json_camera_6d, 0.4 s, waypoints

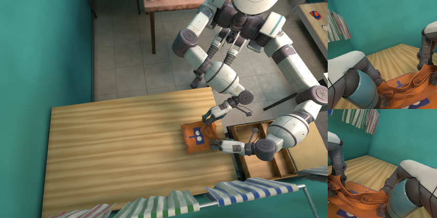R 276 85 924, -34 62 71, -90 2 -44, 3, tips 18 42 154, 30 65 155, 5 66 155. L 300 204 885, -42 8 90, 90 -2 43, 3, tips 23 -41 154, 31 -65 155, 6 -65 155. Base. Camera 1814, 3 -33 -94
{"right": {"position": [0.276, 0.085, 0.924], "rotation": [0.287, 0.784, -0.550, -0.897, 0.018, -0.442], "gripper": 0.003, "thumb": [0.018, 0.042, 0.154], "index": [0.030, 0.065, 0.155], "middle": [0.005, 0.066, 0.155]}, "left": {"position": [0.300, 0.204, 0.885], "rotation": [-0.057, -0.996, 0.063, 0.904, -0.025, 0.427], "gripper": 0.003, "thumb": [0.023, -0.041, 0.154], "index": [0.031, -0.065, 0.155], "middle": [0.006, -0.065, 0.155]}, "base": [0.000, 0.000, 0.000]}

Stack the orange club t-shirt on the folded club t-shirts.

{"right": {"position": [0.298, 0.091, 0.950], "rotation": [0.286, 0.786, -0.548, -0.898, 0.020, -0.440], "gripper": 0.000, "thumb": [0.023, 0.062, 0.147], "index": [0.029, 0.051, 0.150], "middle": [0.006, 0.058, 0.151]}, "left": {"position": [0.322, 0.209, 0.911], "rotation": [-0.055, -0.997, 0.060, 0.900, -0.024, 0.435], "gripper": 0.000, "thumb": [0.023, -0.062, 0.147], "index": [0.029, -0.050, 0.150], "middle": [0.006, -0.058, 0.151]}, "base": [0.000, 0.000, 0.000]}
